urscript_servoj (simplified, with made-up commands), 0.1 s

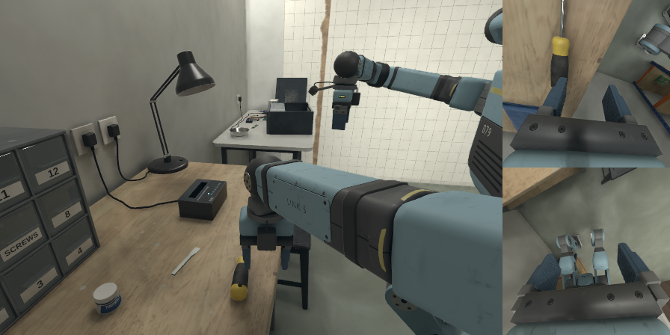R joints 99 34 -84 112 -79 97 -100, 498 -114 230, 0 0 -100, 0 -100 0, 94. L joints 102 62 -112 106 92 -77 -25, 563 396 70, 0 0 -100, -93 -37 0, 60. Torso joints 258. Camera 420 777 433, 38 -84 -39, -92 -40 -2
right: servoj([1.7220, 0.5848, -1.4684, 1.9542, -1.3829, 1.6945, -1.7536])
right: rq_move(0)
left: servoj([1.7718, 1.0790, -1.9510, 1.8478, 1.6044, -1.3499, -0.4414])
left: rq_move(92)
set_torso([0.258])

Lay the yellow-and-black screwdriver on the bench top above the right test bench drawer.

sync()
